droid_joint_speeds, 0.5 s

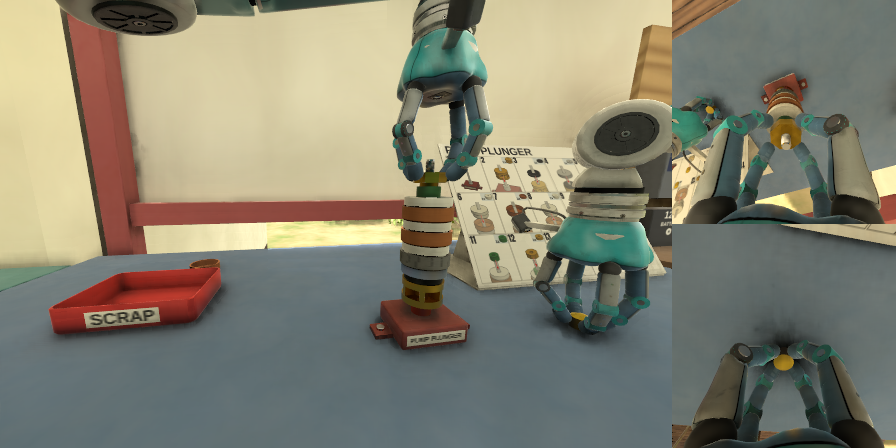R joints 88 63 -88 102 -85 75 -14, 480 -256 15, 0 0 -100, -34 -94 0, 17, tips 0 -15 123, 15 0 123, 0 15 123, -15 0 123. L joints 111 17 -68 68 -77 100 -153, 449 -56 196, 0 1 -100, -65 76 1, 37, tips 0 26 123, 25 0 123, 0 -25 123, -25 0 124. Torso joints 332. Base. Head 8 10. Camera 171 13 179, 98 14 -17, 14 -99 0

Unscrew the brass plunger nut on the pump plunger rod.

[0.01, 0.01, 0.01, 0.01, 0.01, 0.02, 0.00, 0.70, 0.000, -0.026, 0.001, 0.027, 0.000, 0.001, 0.000, 0.027, 0.001, -0.025, 0.000, 0.001, -0.01, 0.00, 0.00, 0.01, 0.00, -0.01, 0.00, 0.88, 0.000, -0.015, -0.005, -0.018, 0.000, -0.007, 0.000, 0.019, -0.007, 0.020, 0.000, -0.007, 0.000, 0.000, 0.000, 0.000, 0.00, 0.00]
